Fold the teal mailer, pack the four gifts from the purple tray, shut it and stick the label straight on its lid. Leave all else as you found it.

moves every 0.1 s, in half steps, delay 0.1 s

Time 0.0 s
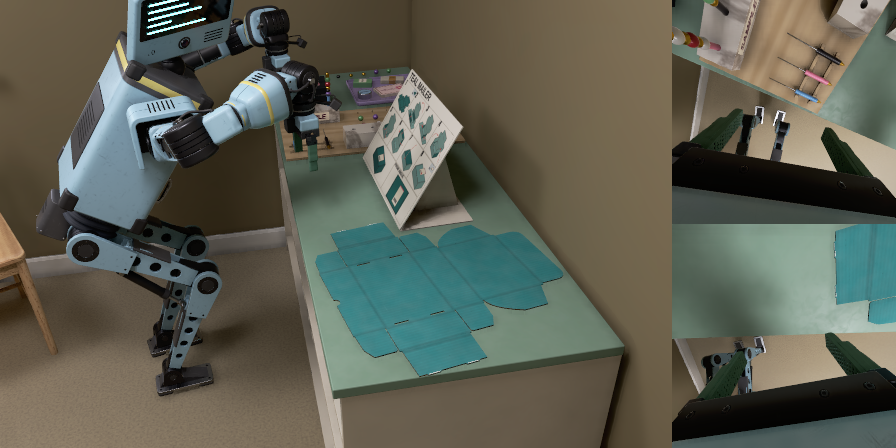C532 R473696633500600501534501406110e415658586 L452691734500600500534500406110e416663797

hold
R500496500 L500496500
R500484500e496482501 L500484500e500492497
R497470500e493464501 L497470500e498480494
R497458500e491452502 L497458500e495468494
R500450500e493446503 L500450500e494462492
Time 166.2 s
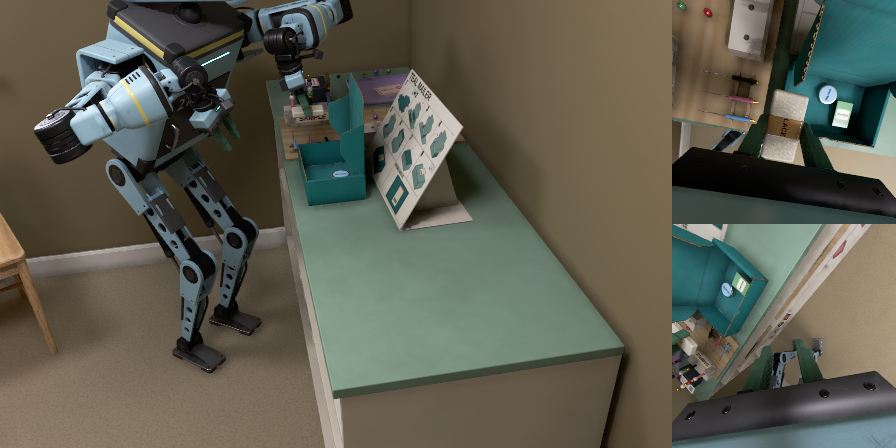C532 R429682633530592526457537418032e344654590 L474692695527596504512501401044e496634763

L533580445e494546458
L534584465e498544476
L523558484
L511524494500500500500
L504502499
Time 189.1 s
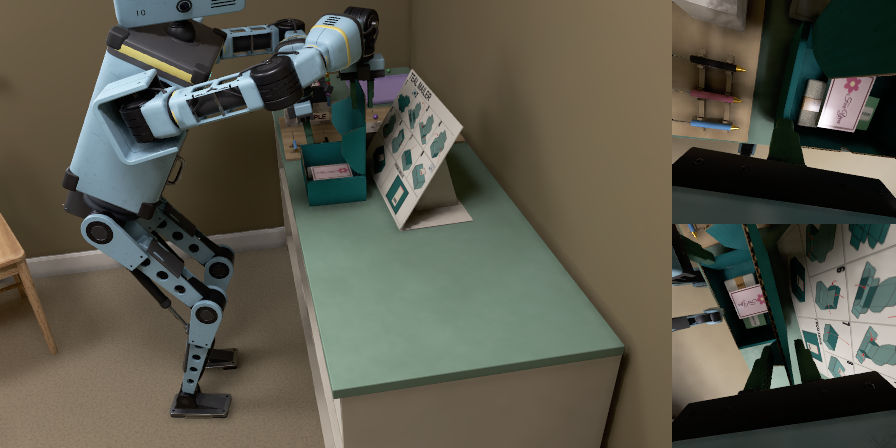C532 R511672658500600500599500512030e464632599 L474714696515598491510489401000e460659778

hold
hold
R504500499500500497500
R514502501503500485500
R525504503505500471500
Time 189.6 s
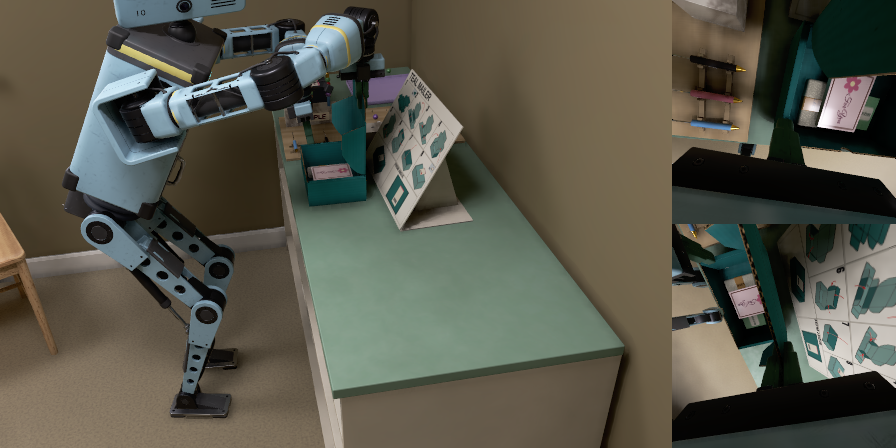C532 R511672658501600500599499512002e464632599 L474714696515598491510489401000e460659778

R527506501504502463500
R524506501504502461500
R521508501504502461500
R516508500504502461500
R512508498504502461500e487496464
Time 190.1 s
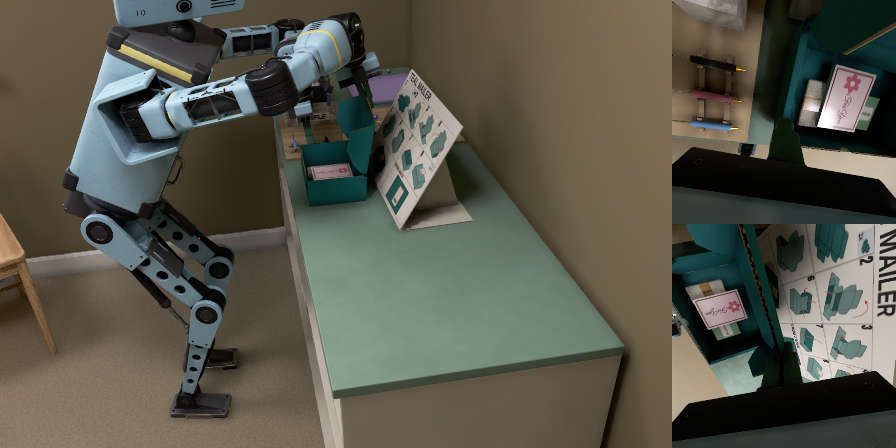C532 R516673659530595504594469512002e462632590 L474714696515598491510489401000e460659779

R510508500503502462500
R512508498503502462500
R512510498503502462500
R512510498503502462500
R512510498503502462500
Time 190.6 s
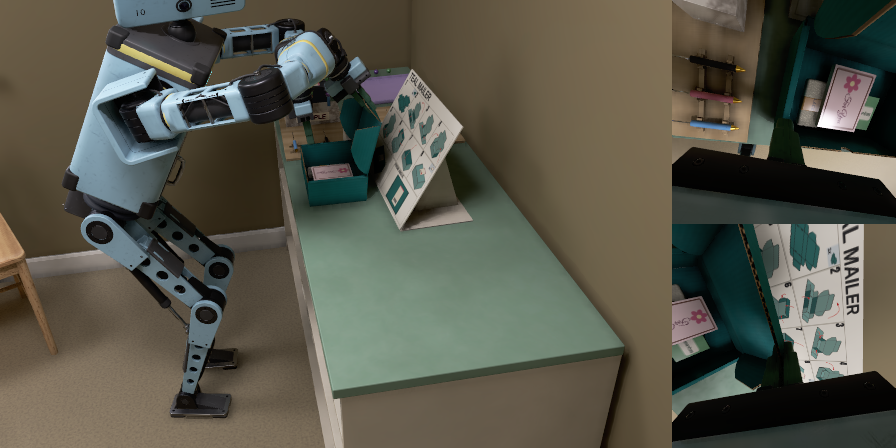C532 R517675659561579508578438510002e459633582 L474714696515598491510489401000e460659778

R512510498504502463500
R513510497504504463500
R513512497503504462500e503522495
R512512498503504462500e506522501
R513512497504504463500
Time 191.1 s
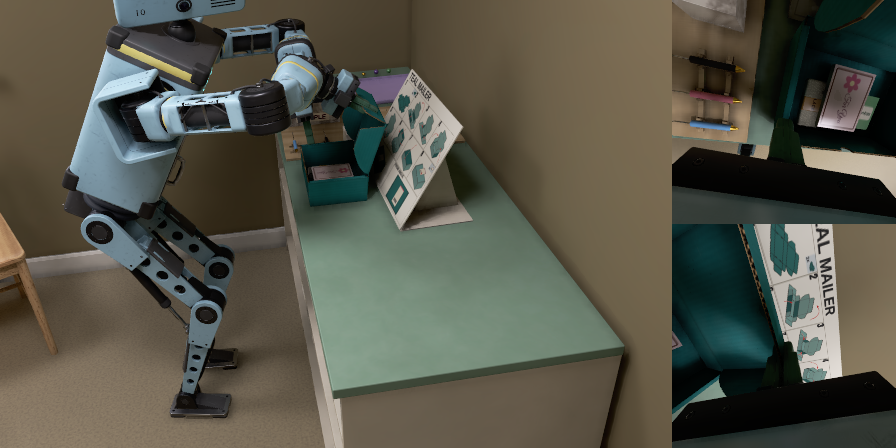C532 R519677660584553511553415507002e458638578 L475714696515598490510489401000e460659778

R513512497504504463500
R513512497504504463500
R515514496504504463500
R516514497504504463500
R516514497502504465500
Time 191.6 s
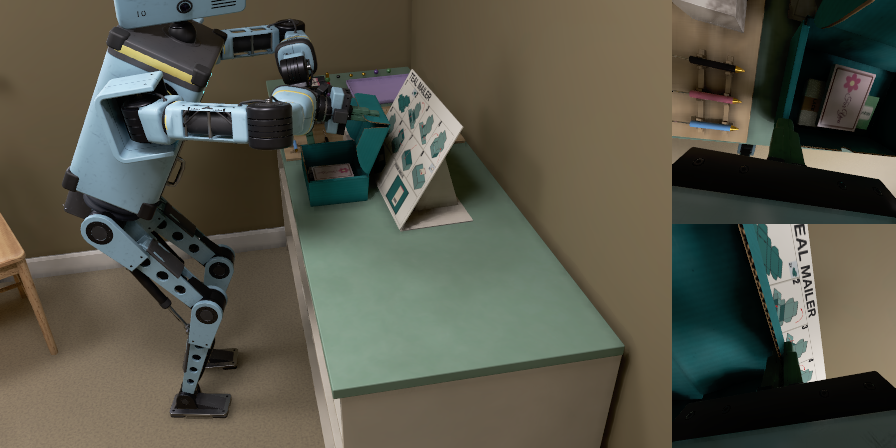C532 R521680660597521513521402502002e460649579 L475714696515598490510489401000e460659778

R513514497502504465500e509536521
R510512497504504466500
R507510497504504479500
R506504495501504494500
R503498495497504515500
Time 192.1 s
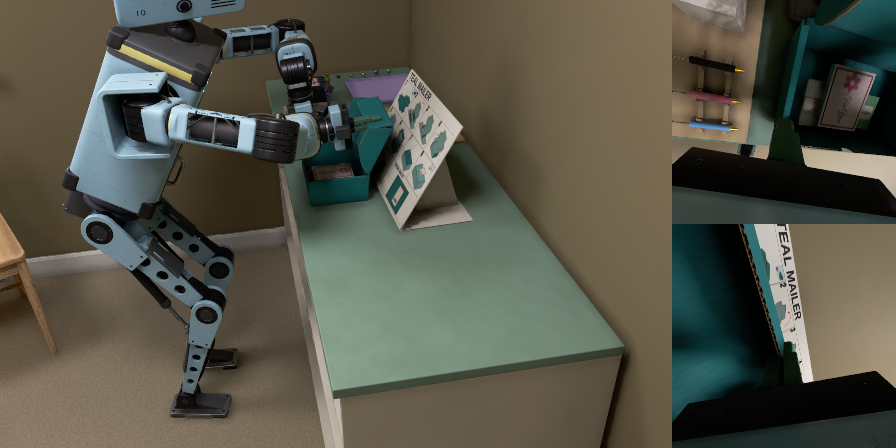C532 R523683660599491513491400498002e462658582 L475714696515598490510489401000e460659778

R501494494495504532500
R498490494496504537500
R495490494496504537500e495454494
R495490494496504539500
R496490495496504539500
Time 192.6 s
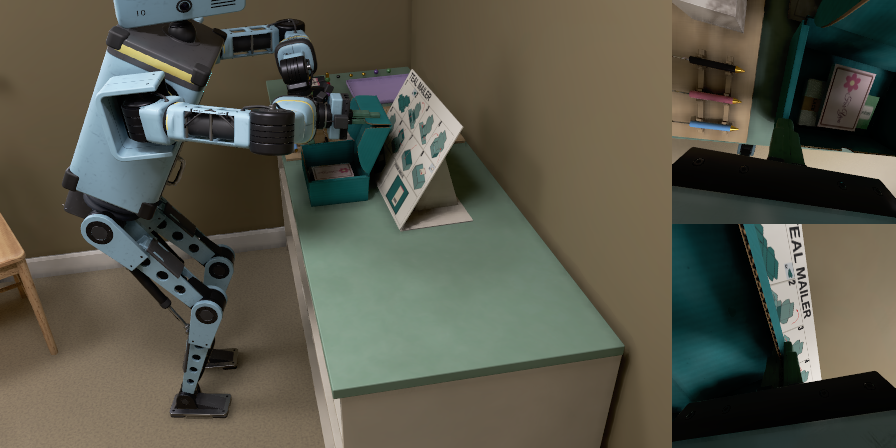C532 R521680660598517513517401502002e460650579 L475714696515598490510489401000e460659778

R496490495496504537500
R495490494496502537500
R493490495496502537500e494458502 Le500508500
R493490495497502538500
R491490495497502538500
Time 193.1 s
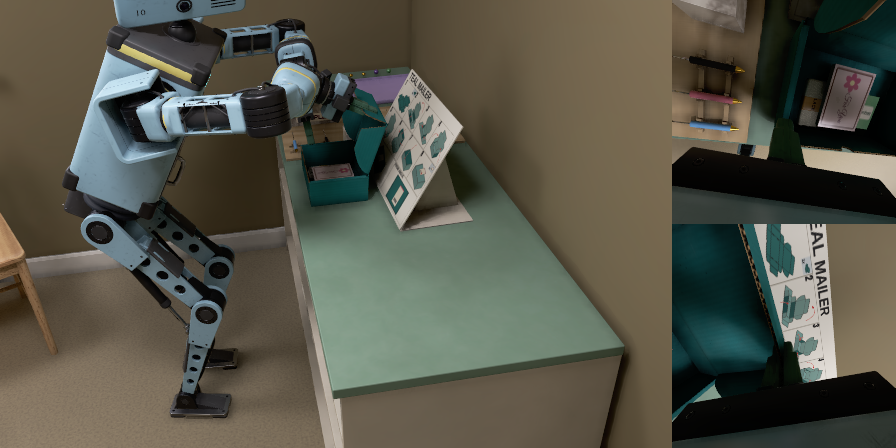C532 R518677660585551511551414507002e458638578 L475714696515598490510489401000e460659778

R491490495498502535540
R496494495499502521540
R500498497501502507540
R503500497501502502540
R503500497500502500540
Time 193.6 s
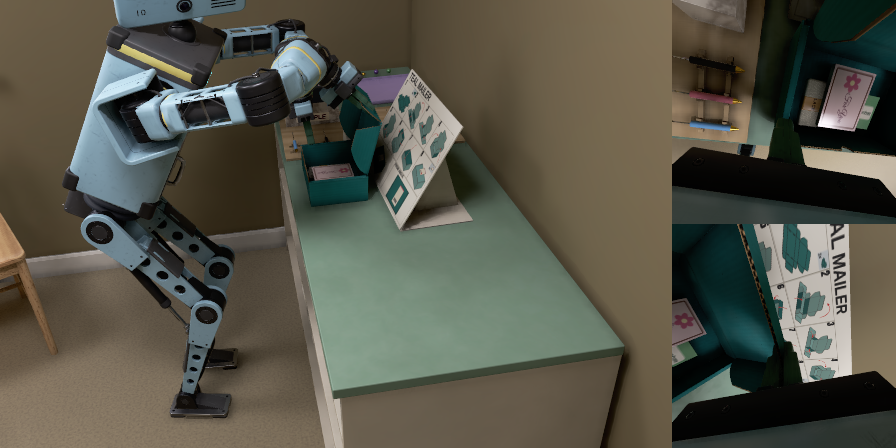C532 R516675659570571509570429509004e458633580 L475714696515598490510489401000e460659778

R502500499500500500531
hold
hold
R497498500
R476472499
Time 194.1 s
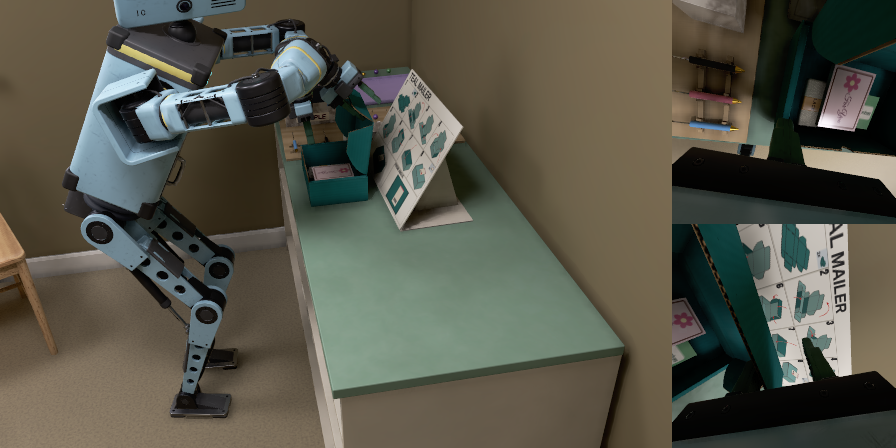C532 R516675659570571509570429509050e458633580 L475714696515598490510489401000e460659778

R458446496501502502520 L498508504
R466448496500502513500 L498476517498502501500
R486466501496500527500 L498442535494504499500
R499474506495498532500e500472523 L498428558489506499500
R502474506496500534500 L495438576486508499500e436474590
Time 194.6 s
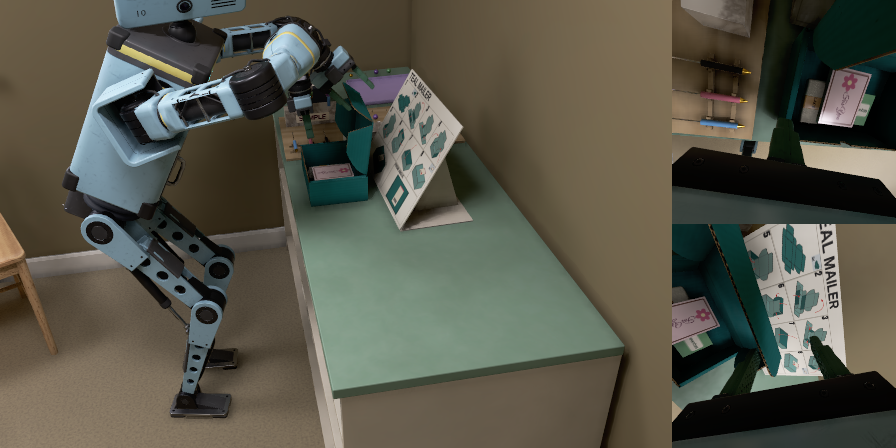C532 R510665658563577507576436509070e456627580 L474708699515598488509487401000e457657783

R505476506496500534500 L494442582484508500500e423478593
R511480507496500534500 L494444582484510500500
R532492510497500531500 L497444582484510500500
R545502515495500529500 L495446583484510500500
R533504512498500520500 L496446581484510500500
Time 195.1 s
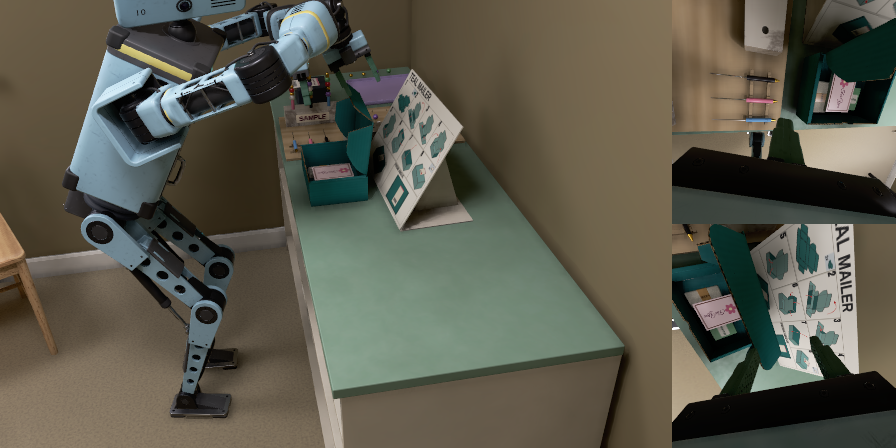C532 R514659660537593504592463511070e459623590 L473692721514595473500473404000e436652807

L495450573484508500500
L496468547490504500500
L498488517
L501500502
hold
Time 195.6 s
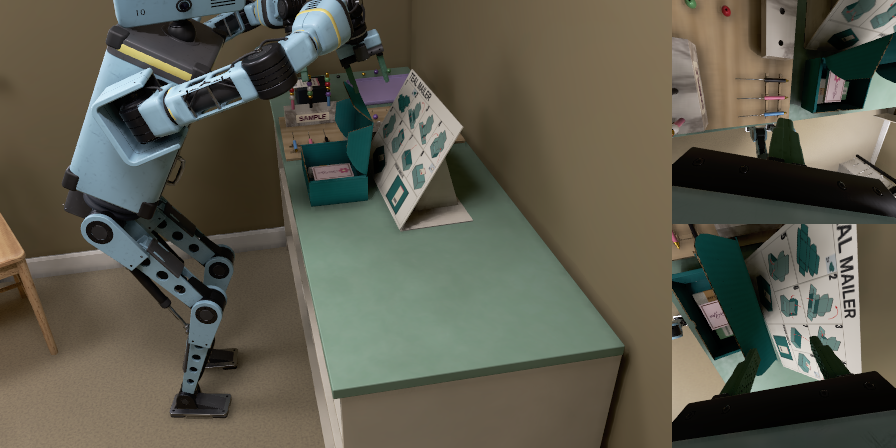C532 R517660662529596504595471511070e461624597 L472681736513592462495463407000e420651817

hold
hold
hold
R502500499
hold
hold
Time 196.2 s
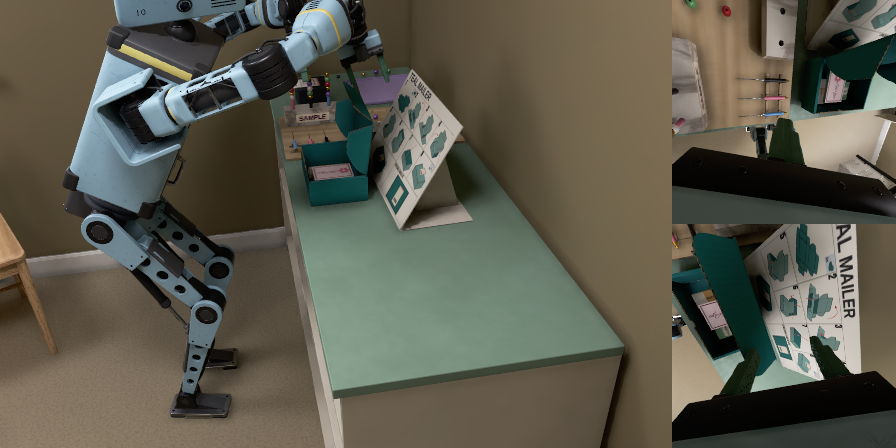C532 R518660662529596504595471511070e461624597 L472681736513592463495463407000e420651817

hold
R496538501500498503500
R487572500499496506500
R475574497499498511500 L502502499
R462556495498500517496e503520487
R454552494496500524500e503516495
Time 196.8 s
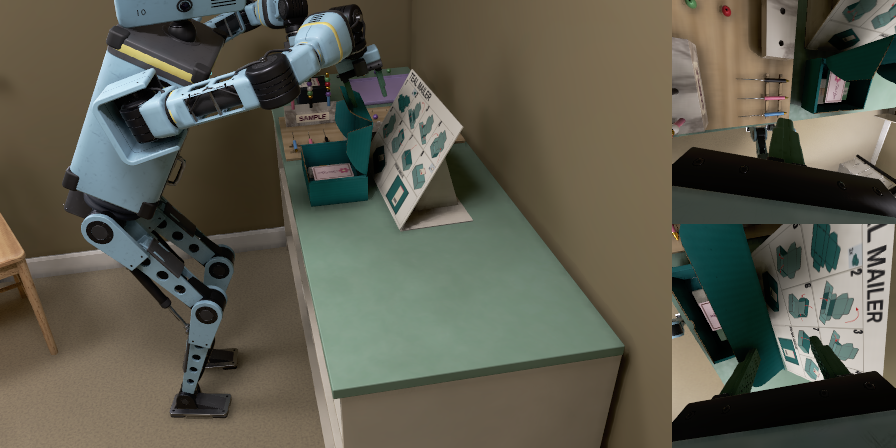C532 R515671662525597504596475513070e462630594 L472682736513592463495463407000e420651817

R452550495497500531496
R452548495496500537500
R452548495495498538500
R455544495495498535500
R461538496495500532500
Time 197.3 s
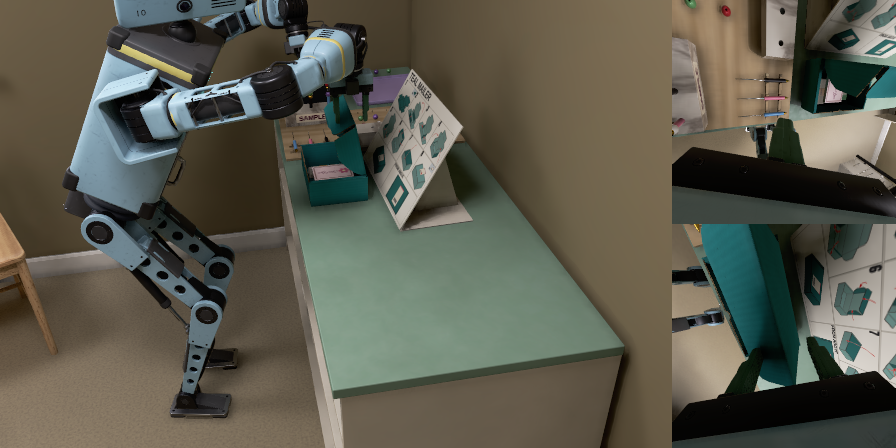C532 R502683660496600499599504513062e464636595 L472682736513592463495463407000e420652816

R475526497498500523500
R492512499
hold
R500504500
hold
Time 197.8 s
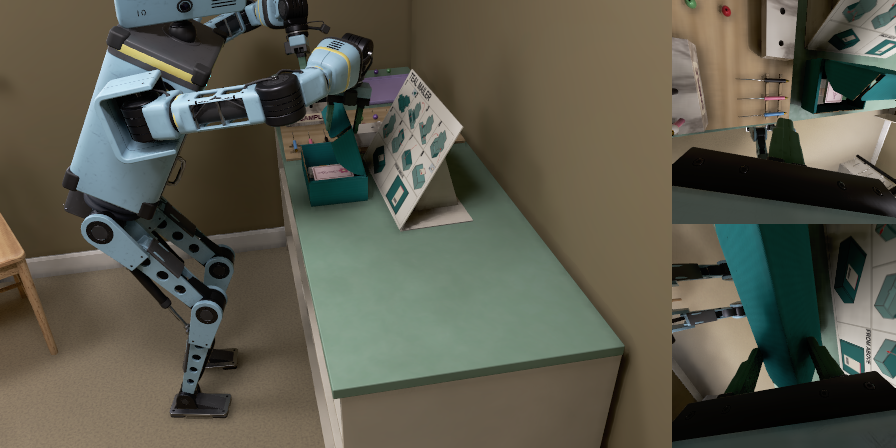C532 R496688659480598498597521513062e465640596 L472682736513592463495463407000e420652817

hold
R493508501497500515497
R487514500497500528500
R484518500497500528500e509514527
R482520499498500520500
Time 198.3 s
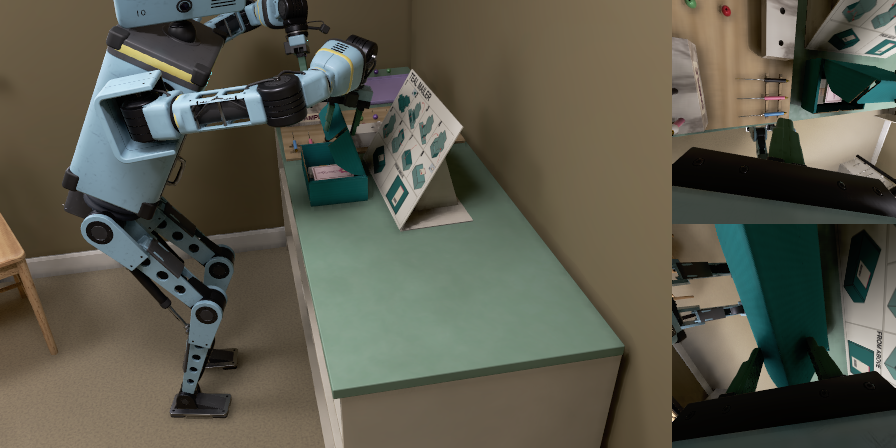C532 R495689659470595496594530513060e466642599 L472682736513592463495463407000e420652816

R479522499500502497500
R475524497502500477500
R475526497504500466500
R476530496504500466500
R479530496504500466500
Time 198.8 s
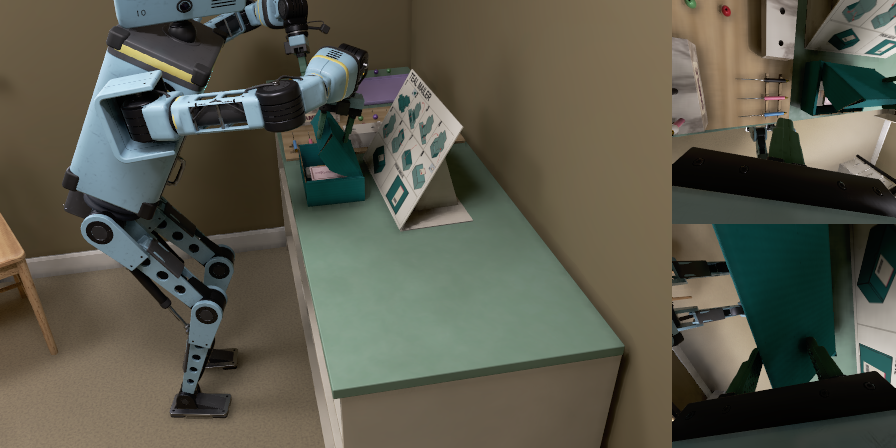C532 R489695659477597497596523513060e465643593 L472681736513592463495463407000e420652816

R482532497504500466500
R485532497504500466500
R487528497503500469500e489496473
R493520498503500482500
R497510500502500493500
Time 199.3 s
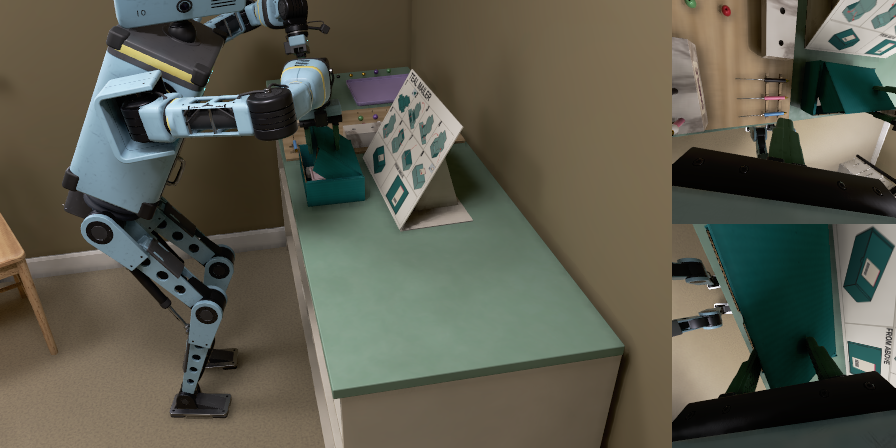C532 R484702658508600501599492513060e461642582 L472682736513592462495463407000e420652817

hold
R502504499500500500500
hold
hold
R492512499501500492500
R483522498502502480500
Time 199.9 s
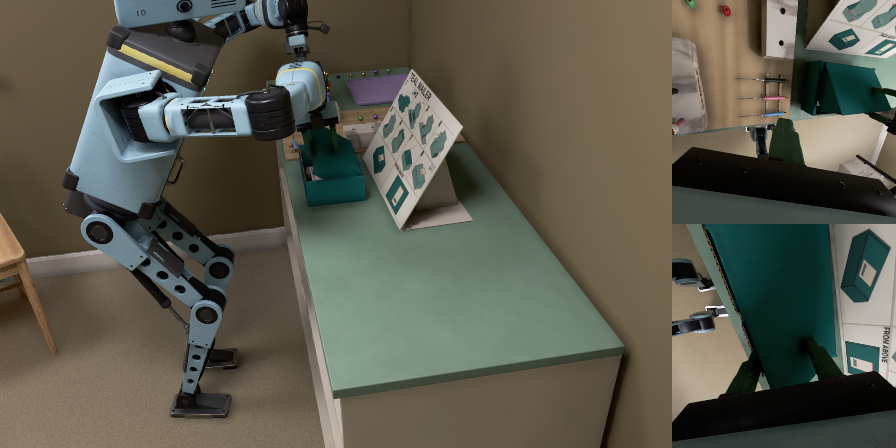C532 R483704658512599502598487513060e461642581 L472682736513592463495463407000e420652817

R483526498502502477500
R489524499502500477500
R493522498502500480500
R494520499501500486500
R493516498500500503500
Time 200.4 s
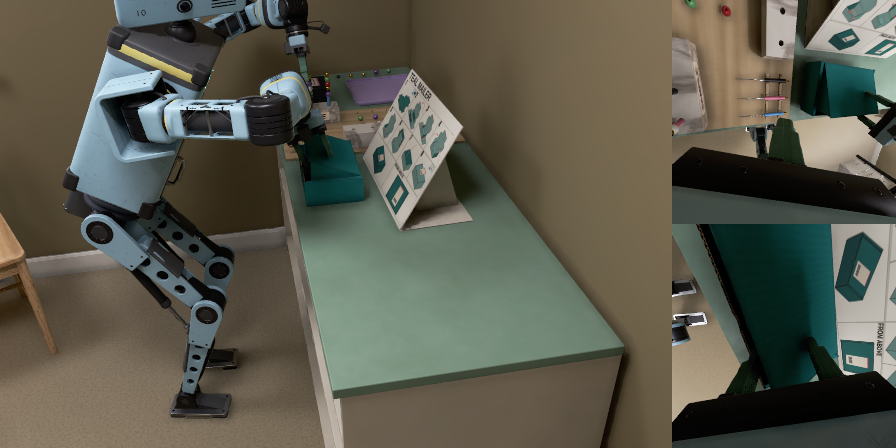C532 R480709657532595504594467511061e460644579 L472682736513592463495463407000e420652816

R489512499498500520504
R489514499496500524500e503498507
R486518499498500520508
R483522498499500514500
R483524498499500508513
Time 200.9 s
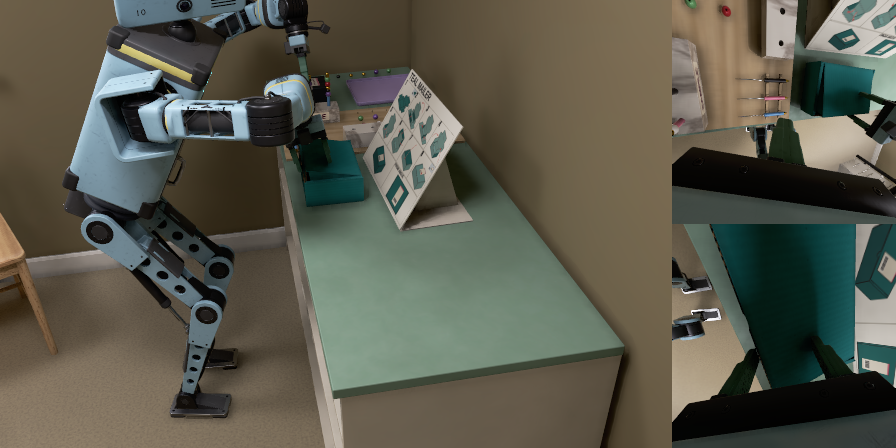C532 R477713657520598503597480512073e460645579 L472682736513592463495463407000e420651816

R486524499
R494520499500500503504
R497516500
R500514500
hold
